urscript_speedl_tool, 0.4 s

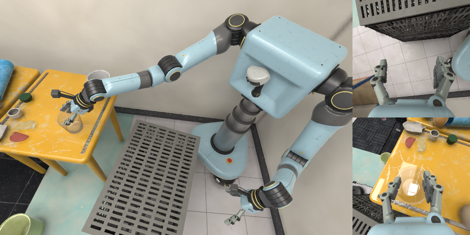R -407 638 421, -71 70 -10, -24 -10 97, 59. L 311 762 104, -40 92 -5, 35 20 91, 104. Camera 756, 10 81 58, 99 -12 0

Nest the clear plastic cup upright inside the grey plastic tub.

speedl(in_tool([0.063, 0.136, -0.146, -0.07, -0.01, 0.07]), a=5) # right
rq_move(111) # right
speedl(in_tool([0.000, 0.000, 0.000, 0.00, 0.00, 0.00]), a=5) # left
rq_move(0) # left
